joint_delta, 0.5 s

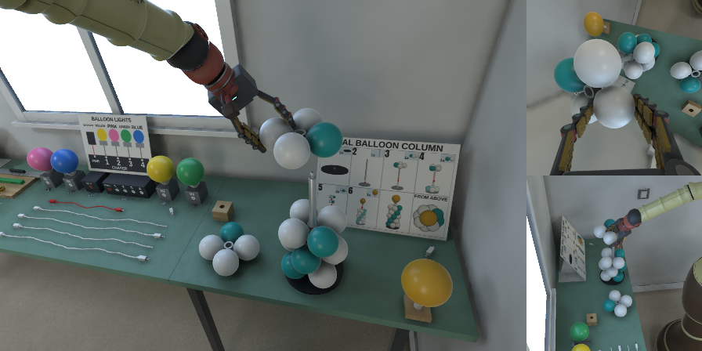R joints -18 3 29 90 -38 38 -2, 692 100 450, 51 -24 -82, -56 63 -54, 78. Torso joints 337. Camera 192 -329 822, 57 56 -60, 63 -77 -10

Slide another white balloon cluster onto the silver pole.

R551495491506523500459493
